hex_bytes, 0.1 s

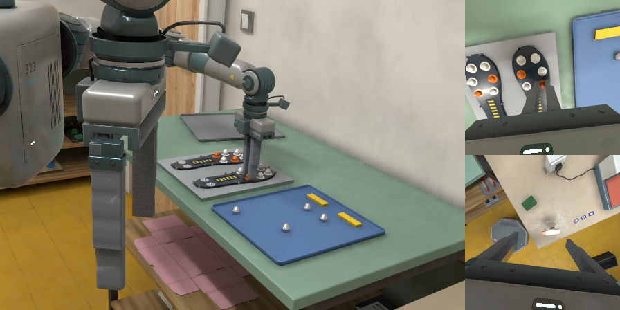R -86 274 470, 0 100 0, -5 0 -100, 128. L 87 561 1345, 0 100 0, 52 0 -85, 15. Base. Camera 595, 2 36 93, 100 -7 0

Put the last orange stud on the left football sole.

8057FD801800800800000800800800800800800C43800800800
